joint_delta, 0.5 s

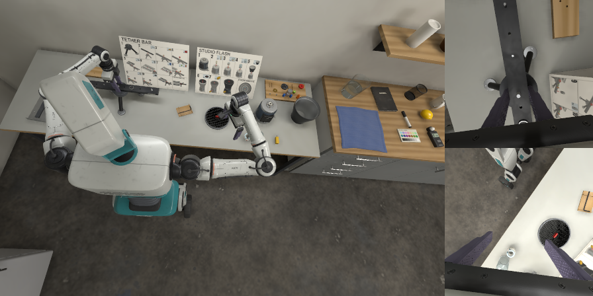R joints 120 90 -100 118 -81 107 -86, 329 -429 255, 0 0 -100, 90 43 0, 128. L joints 90 26 -98 52 95 -84 -66, 615 250 124, 0 0 -100, 100 -2 0, 44. Torso joints 390. Base. Camera -161 -278 1218, 35 -11 -93, 2 -99 12

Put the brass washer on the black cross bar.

L500500500500500500500514 B500500500
